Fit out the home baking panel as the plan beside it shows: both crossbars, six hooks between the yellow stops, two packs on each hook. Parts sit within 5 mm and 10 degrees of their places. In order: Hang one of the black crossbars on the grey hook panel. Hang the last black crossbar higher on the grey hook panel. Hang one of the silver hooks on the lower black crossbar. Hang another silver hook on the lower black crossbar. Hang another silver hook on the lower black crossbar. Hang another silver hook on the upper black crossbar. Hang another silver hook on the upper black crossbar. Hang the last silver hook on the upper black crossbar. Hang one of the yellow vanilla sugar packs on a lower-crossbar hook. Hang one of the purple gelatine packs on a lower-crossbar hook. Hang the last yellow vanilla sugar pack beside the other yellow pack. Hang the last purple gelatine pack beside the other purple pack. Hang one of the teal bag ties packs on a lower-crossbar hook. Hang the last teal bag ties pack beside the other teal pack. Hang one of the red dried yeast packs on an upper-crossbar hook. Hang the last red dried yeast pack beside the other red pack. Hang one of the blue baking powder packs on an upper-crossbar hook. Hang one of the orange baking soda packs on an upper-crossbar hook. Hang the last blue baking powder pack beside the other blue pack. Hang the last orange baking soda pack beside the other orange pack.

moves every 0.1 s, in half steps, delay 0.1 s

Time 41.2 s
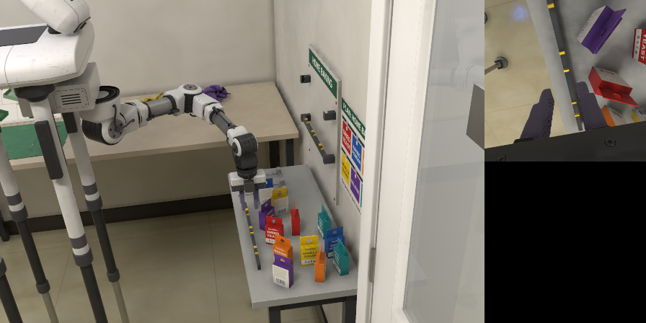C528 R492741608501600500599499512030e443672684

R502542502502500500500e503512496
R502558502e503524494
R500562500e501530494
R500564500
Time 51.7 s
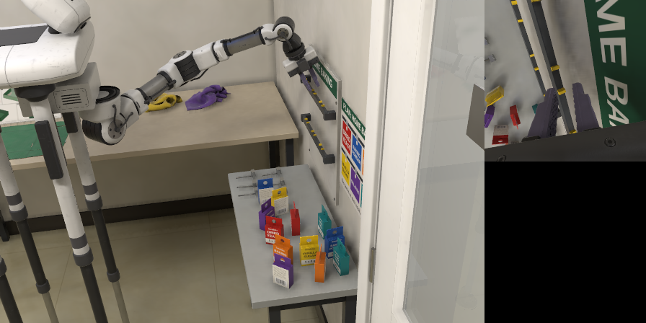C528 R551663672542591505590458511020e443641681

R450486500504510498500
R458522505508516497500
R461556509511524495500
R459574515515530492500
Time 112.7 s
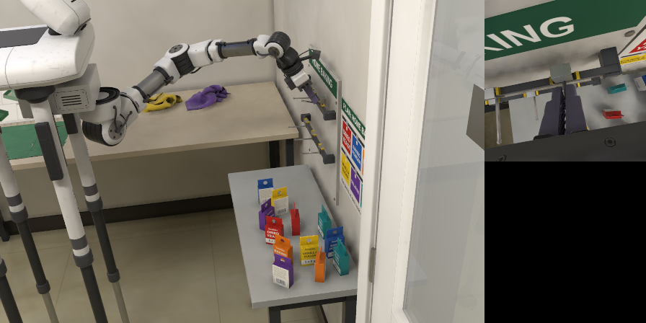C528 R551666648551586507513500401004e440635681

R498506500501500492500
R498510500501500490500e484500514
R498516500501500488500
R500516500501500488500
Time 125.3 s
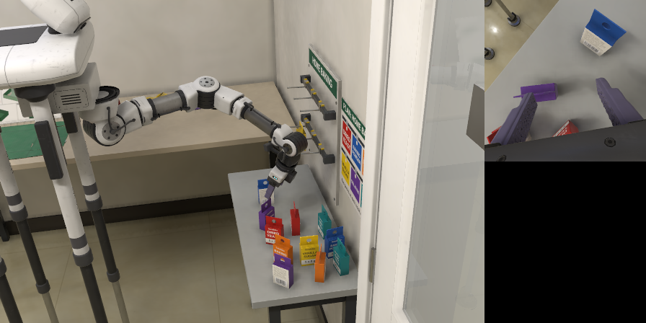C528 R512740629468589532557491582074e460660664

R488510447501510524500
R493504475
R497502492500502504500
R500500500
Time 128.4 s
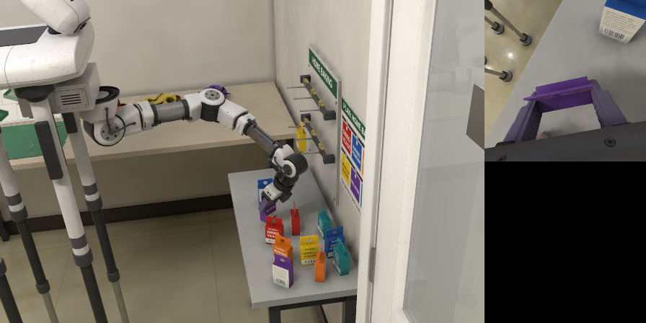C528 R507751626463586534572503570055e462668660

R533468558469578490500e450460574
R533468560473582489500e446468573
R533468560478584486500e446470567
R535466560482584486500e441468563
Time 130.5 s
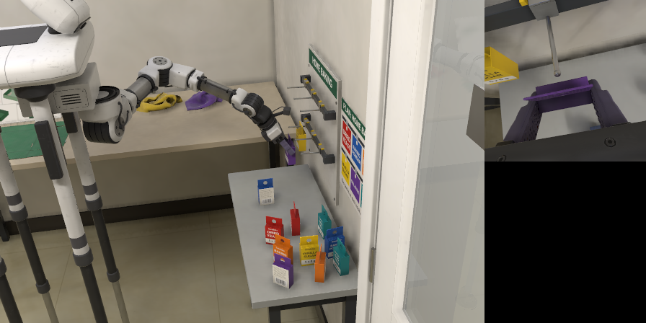C528 R532723674557582507512500401055e416650700

R526502501
R534502502
R539502505
R545502505
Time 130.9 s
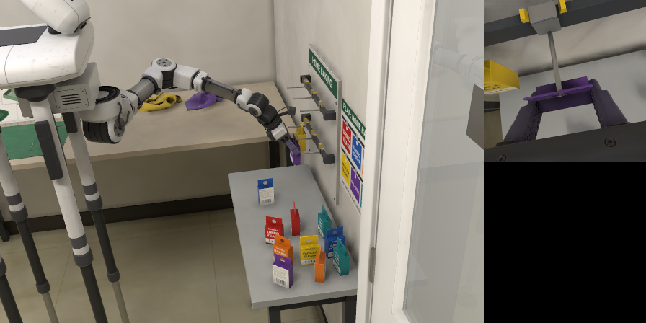C528 R538723674556582507512500401055e420652698

R549504504
R543506503
R532508502e528508485
R518506502e517502490
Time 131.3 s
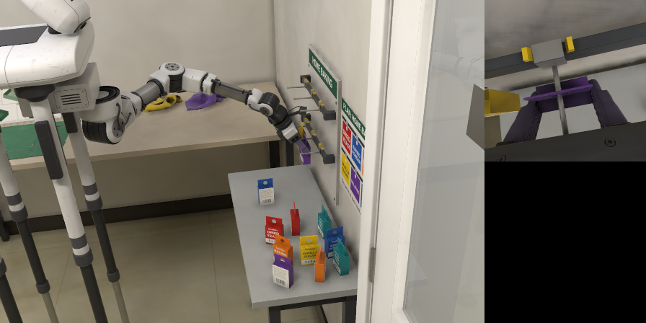C528 R547725675556582507512500401055e427655695

hold
R500500500500502500500
hold
hold
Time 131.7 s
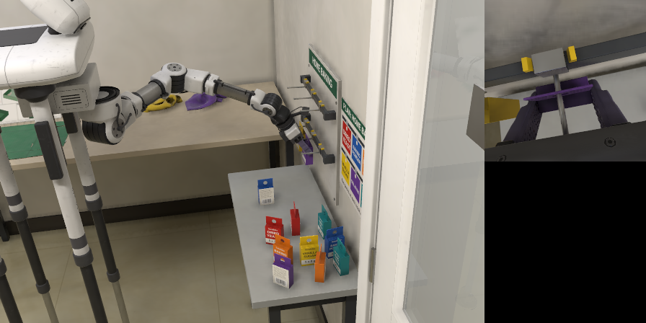C528 R548725675556582507512500401055e429655694

R500500500500500500519
hold
hold
hold
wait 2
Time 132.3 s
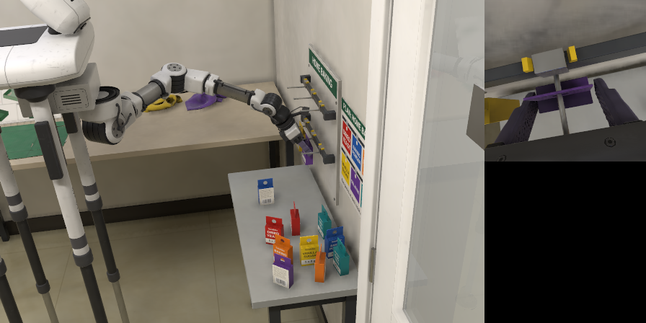C528 R548725675556582507511500401074e429655694

hold
hold
R477496497
R453492494500498500492
R430490484498496500500
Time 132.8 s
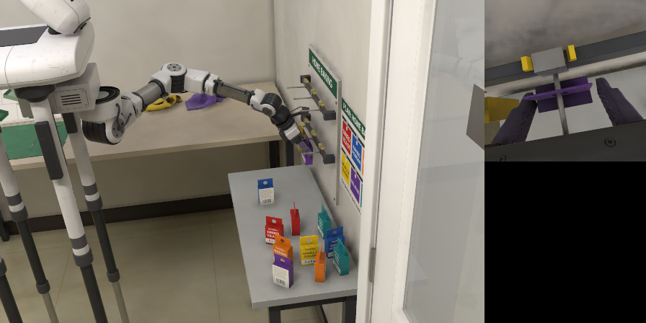C528 R547725675556582507511500401074e428655694

R420490467497490504500e454468520
R430496438493478509500
R449502411491468511500
R465506393489462513500
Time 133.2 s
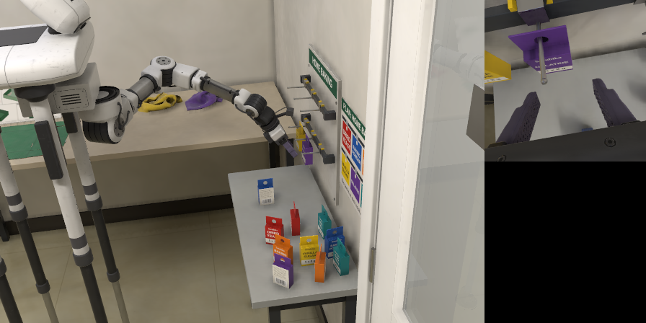C528 R532723668554584509519498402066e420650698

R473506390490458513500e568494460
R477506388491456513500e577496451
R477508388491456511500e580498442
R481512388493456511500
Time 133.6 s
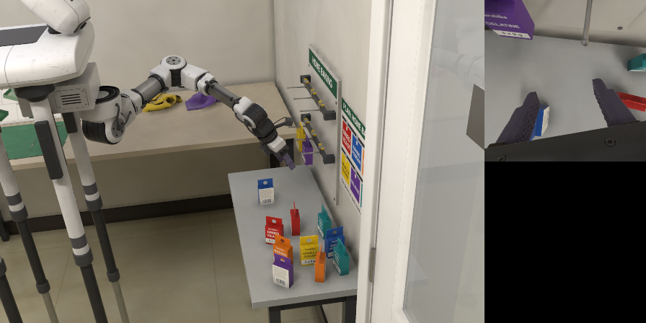C528 R526724646543589517547494412066e433648691

R487514389495454511500
R497516388497452508500
R501520389497452506500e583522404
R507522392499454506500e578524394
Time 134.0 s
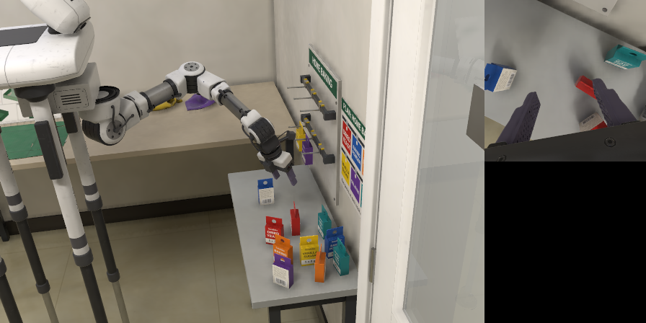C528 R524727622530592525573494432066e450651676

R514524394501454506500e571530387
R521528393502454504500e564538378
R526532396504454503500e555538369
R530532398506454501500e544540362
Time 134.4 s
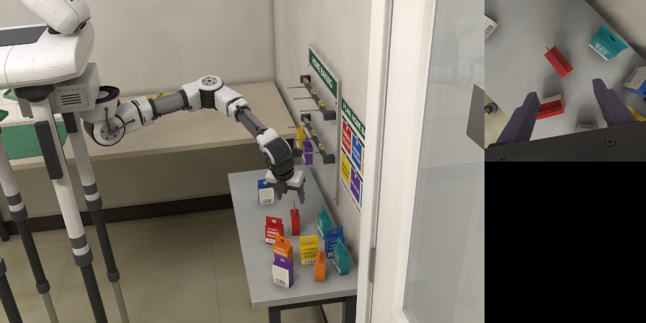C528 R527732600516593532592498460066e466658653

R532532399506456499500e531538355
R533532401508458499500
R531530408508460499500
R524522427508468499500
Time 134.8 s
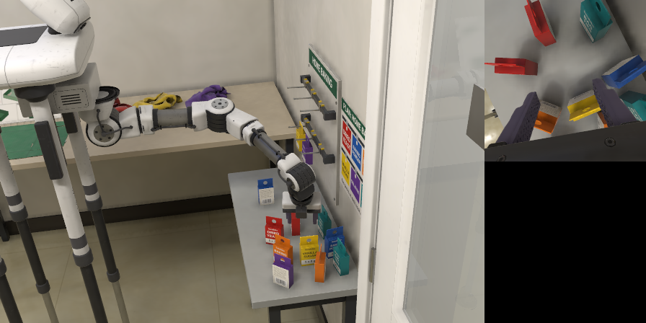C528 R533739579503592540600500492066e474666623

R516514450506478497500
R511506475
hold
R504500500500500498500
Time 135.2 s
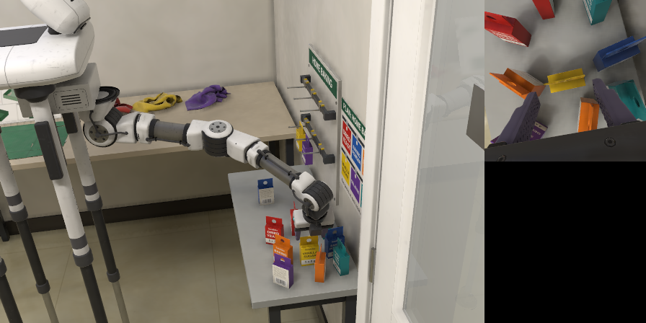C528 R536742567496590544600500509066e472672600

hold
R500500500500500500500
R500502502
R499516506
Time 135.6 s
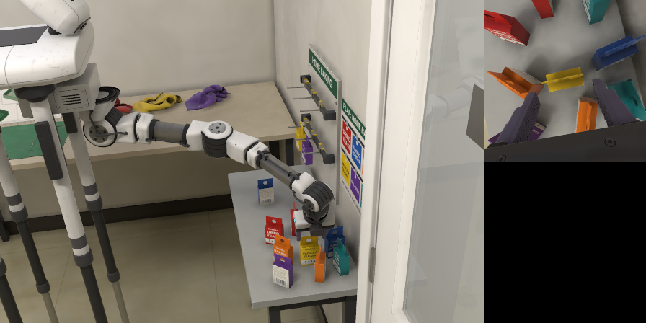C528 R537743567496590544600500509066e472672600

R499530510
R499540512
R499542512
R497542512500498500500
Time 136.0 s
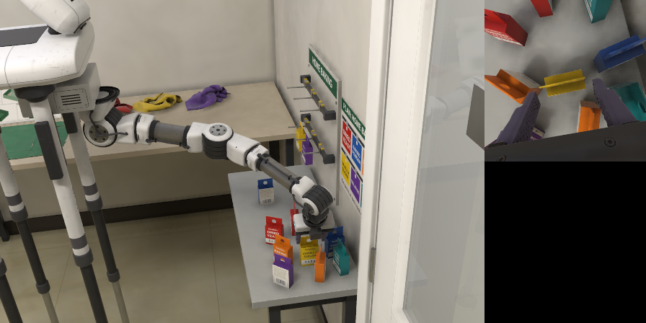C528 R537748569496590544600500509066e472675601

R499540512
R499536510e498514496
R499528506
R498516504
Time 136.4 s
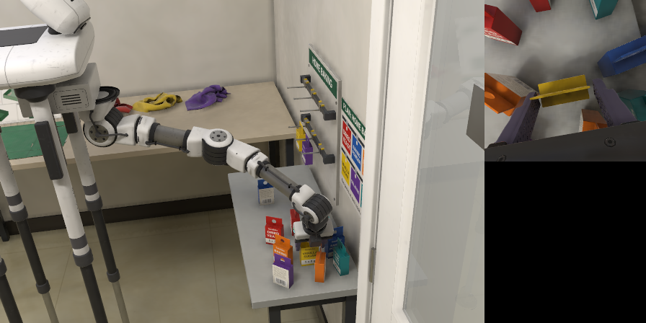C528 R536756571496590544599500510066e471679601

hold
hold
R500500500500500500487
hold
hold
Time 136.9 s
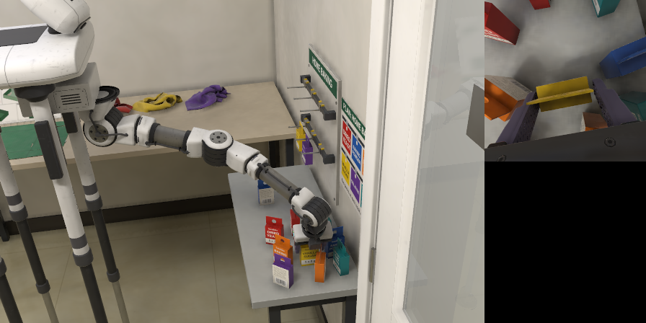C528 R536758572496590544599500510066e471680601

hold
hold
hold
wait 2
R500478500
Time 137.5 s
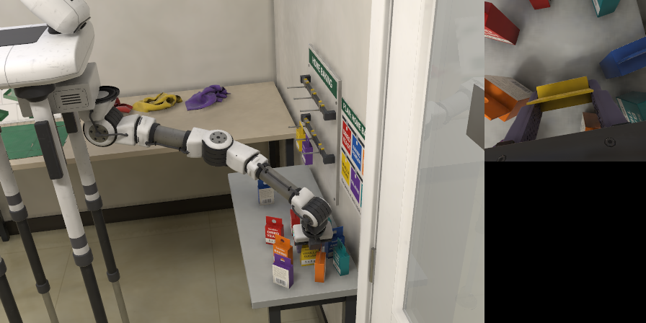C528 R536758572496590544599500510055e471680601

R502454500
R502424500
R500408502e510444531
R498400516498506502500e514436547
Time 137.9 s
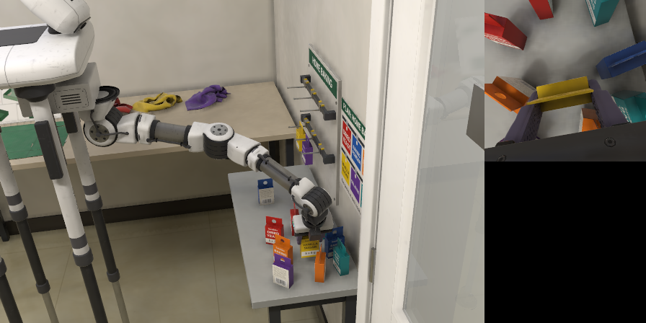C528 R536747571496590544600500510055e472676604

R496404533498512502500e510436567
R493424561494520503500
R492450582492526503500
R492474600493532505500
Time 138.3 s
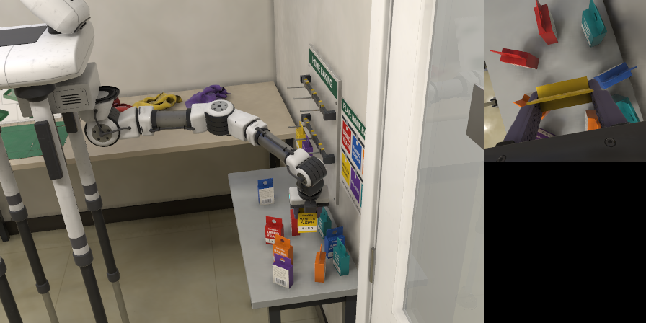C528 R535729580500591541600501499055e474663618

R490488604493536505500e479472625
R488494606492536503500
R486496606492536503500
R488496606494536503500
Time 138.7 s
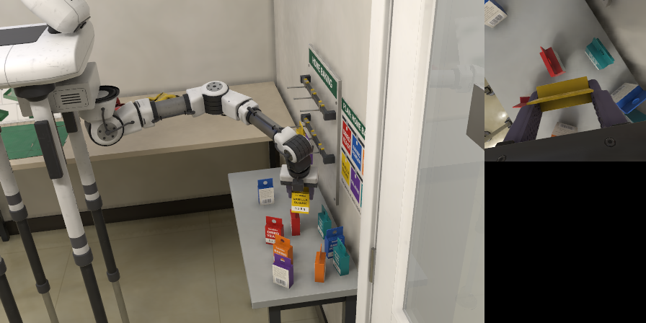C528 R533727602508593535597502474055e469657645

R490496606494536501500e448484605
R488496604496536500500e443484597
R488496606496536500500e436482592
R488494606498536500500
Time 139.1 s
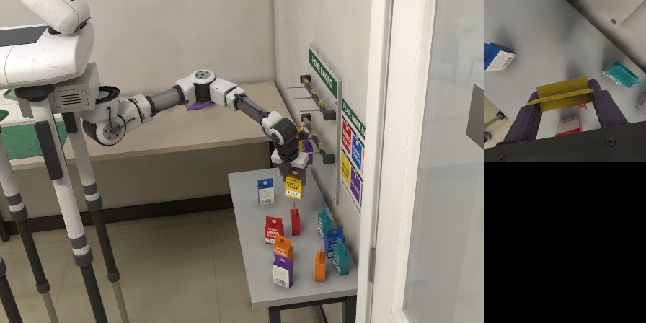C528 R530726624516594529586501449055e458654667

R488496606498536498500
R488494604498538498500
R488496606500538498500e420494572
R488494606500538496500e423492562
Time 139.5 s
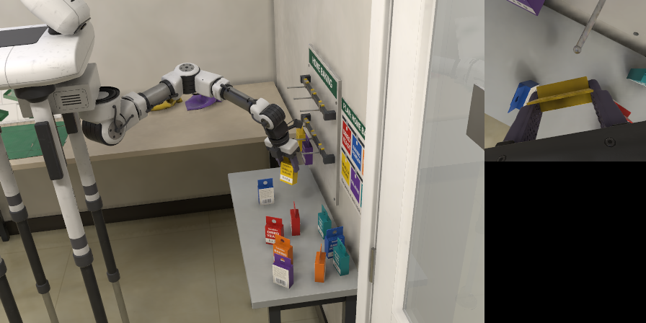C528 R527725646524594522570499428055e443653684

R488494606502536496500e422496556
R488494604502536496500e423504549
R490494604501536494500e427508543
R490494606503536494500e424510539
